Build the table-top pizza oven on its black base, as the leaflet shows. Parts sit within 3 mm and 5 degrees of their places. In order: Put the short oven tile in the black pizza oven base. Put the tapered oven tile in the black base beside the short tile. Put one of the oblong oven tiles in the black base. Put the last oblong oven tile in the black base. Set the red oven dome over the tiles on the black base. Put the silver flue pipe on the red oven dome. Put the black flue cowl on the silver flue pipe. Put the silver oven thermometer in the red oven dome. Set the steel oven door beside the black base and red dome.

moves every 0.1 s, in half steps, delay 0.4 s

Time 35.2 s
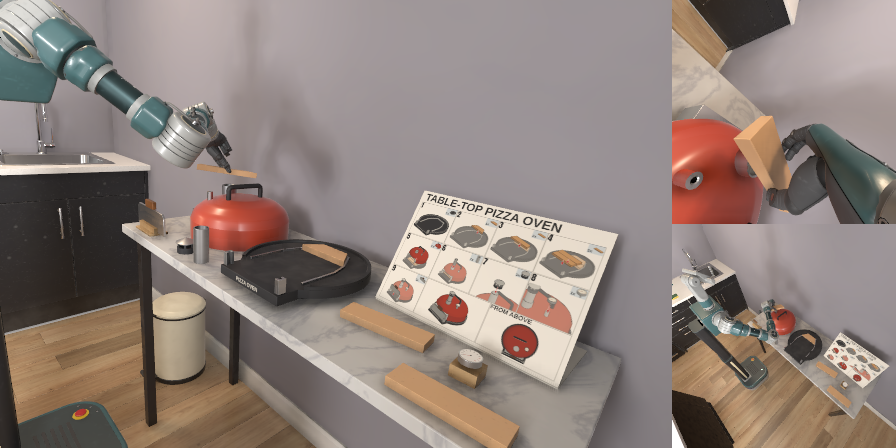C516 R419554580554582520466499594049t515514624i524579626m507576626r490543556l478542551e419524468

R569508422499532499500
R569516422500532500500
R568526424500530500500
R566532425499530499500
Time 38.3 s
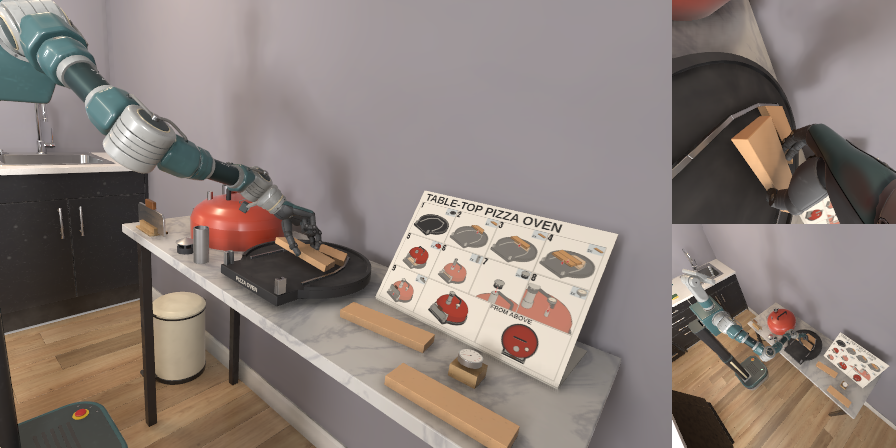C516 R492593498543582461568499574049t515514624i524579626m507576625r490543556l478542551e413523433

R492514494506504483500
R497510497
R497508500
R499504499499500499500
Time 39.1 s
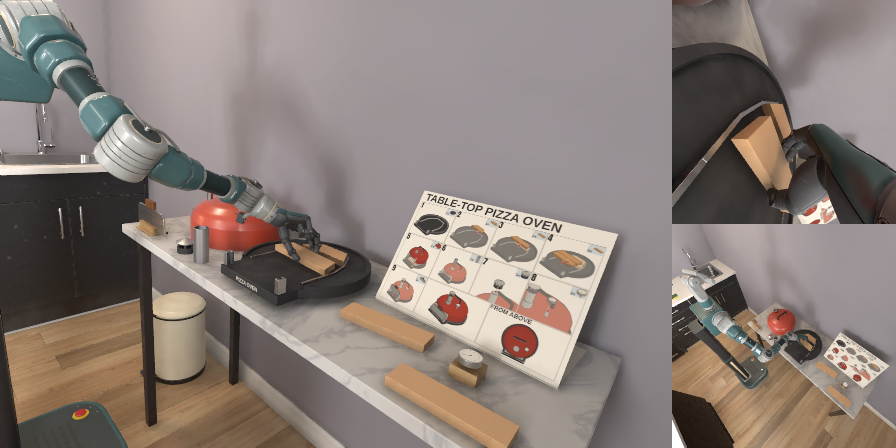C516 R492596498551578463569489572049t515514624i524579626m507576625r490543556l478542551e409528433

R496500501
hold
hold
hold
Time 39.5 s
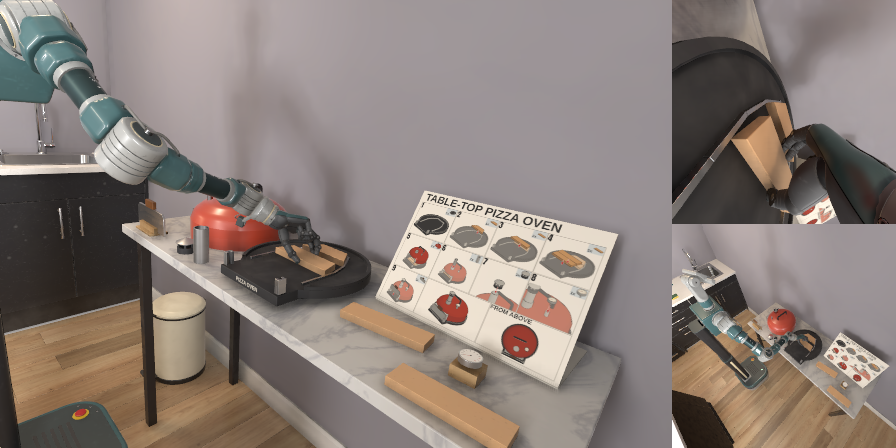C516 R492598498553575461568489572049t515514624i524579626m507576625r490543556l478542551e408529435

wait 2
R496498499
Rt502515498i498490498m500493498
hold
R497498500
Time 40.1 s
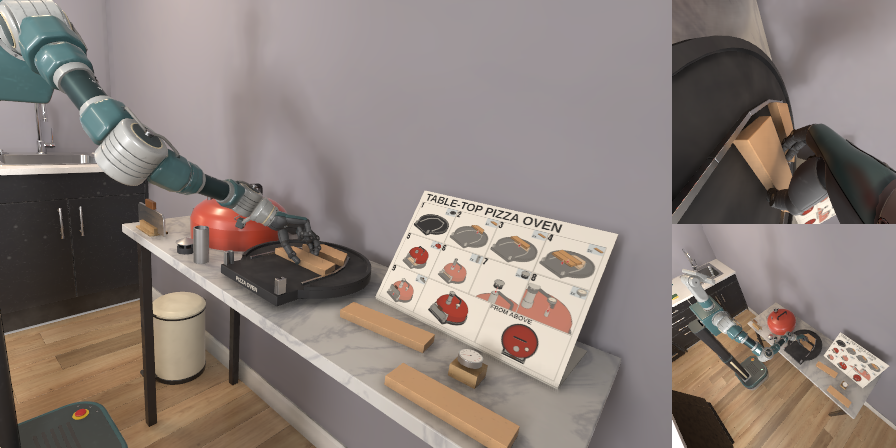C516 R492598498554574460568489572049t514514624i524579626m507576625r490543556l478542551e408529435

Rt502517498m500492498
R497500500t502514498i499492499m500494498
Rt500505500i500497500m500498500e504494501
Rt500499500i500501500m500501500
Rt500498500i500501500m500501500
Rt500498500i500502500m500502500
Rt500498500i500502500m500503500
Rt500495500i500505500m500509500r500499501l500499501
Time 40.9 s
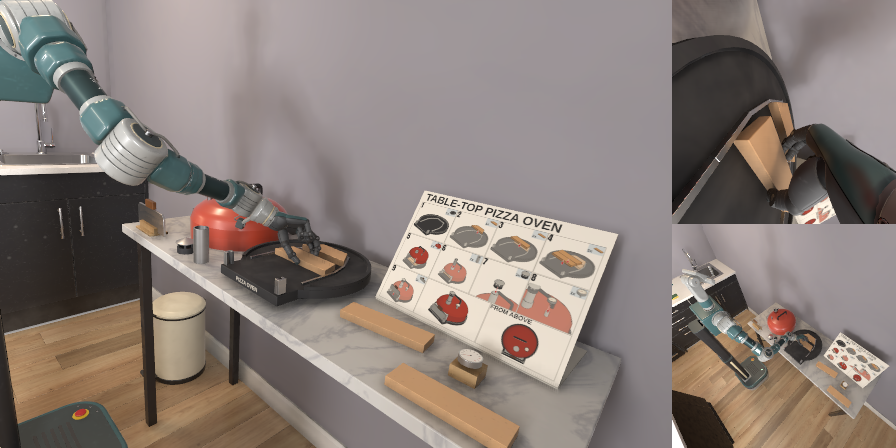C516 R492598498554574460568489572050t515513624i524579626m506576625r490543556l478542551e409528435

Rt501497500m500509500r500500503l501497503
Rm500506500r500499504l500499504
Rm500501500r501497505l501499503
Rr500498506l501500505
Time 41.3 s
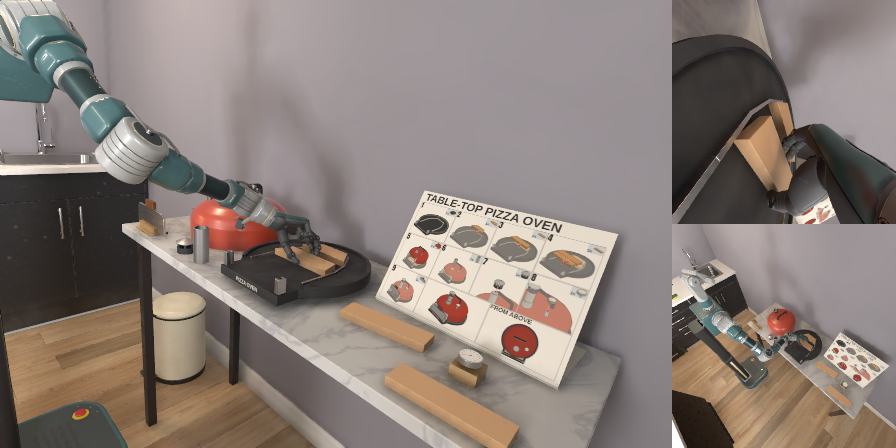C516 R492598497554574460568489572055t514511624i524582625m506579625r490543556l478542551e409529435

hold
Rr500501503l500500504
Rr500500502l500500502
R497496500501500499500
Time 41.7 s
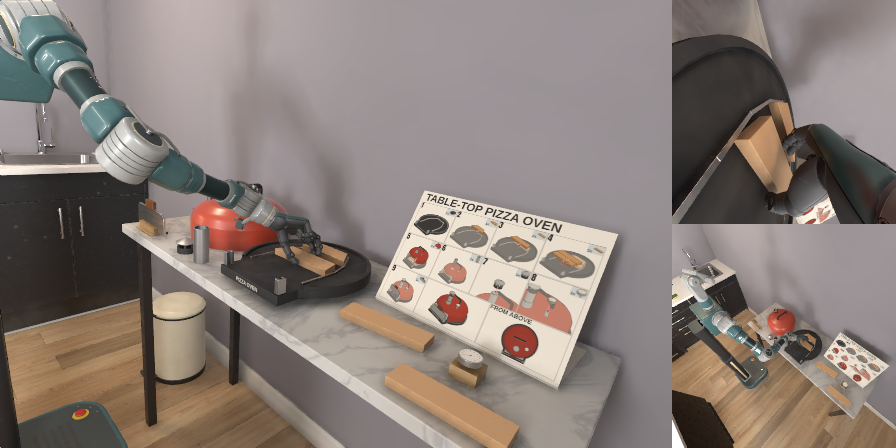C516 R492598497554574460568489572063t515508624i524586625m506586625r490540562l478539555e409529435

R494496500506500494500
R493494499511500489500
R490492499516500484500
R492490500518500482500
R500492506514500486500
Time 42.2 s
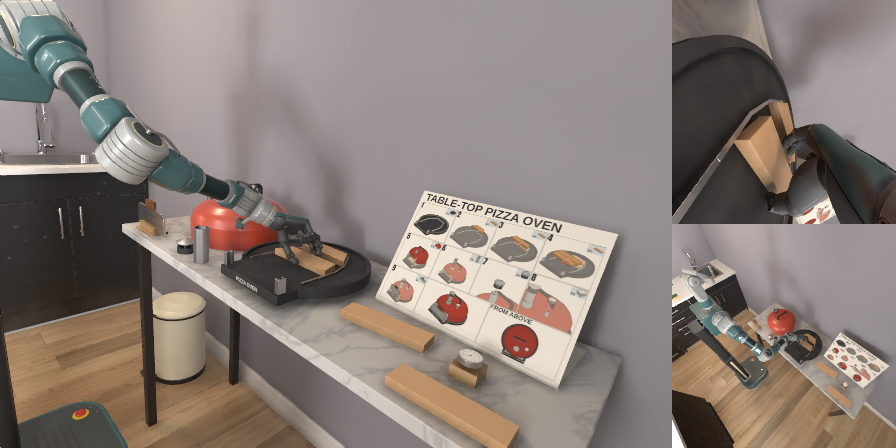C516 R492598498554574461568488572063t515508624i524586625m506586625r490540566l478539559e408529434

R508496511508500492500
R514498520
R518498524
R521498524t501503500
